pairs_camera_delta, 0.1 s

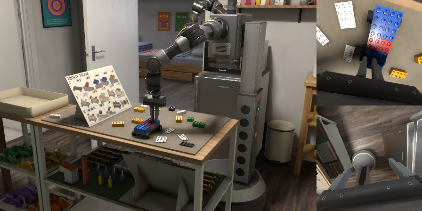R 272 -469 2513, 0 96 29, 49 -25 83, 110. L -20 68 1694, 0 96 29, -88 -14 45, 14. Base. Camera 637, 0 -96 -29

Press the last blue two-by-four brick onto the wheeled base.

R: position x=+0 y=+0 z=+0 | L: position x=+0 y=-2 z=-1 | base forward=+0 left=+0 turn_left=+0.0
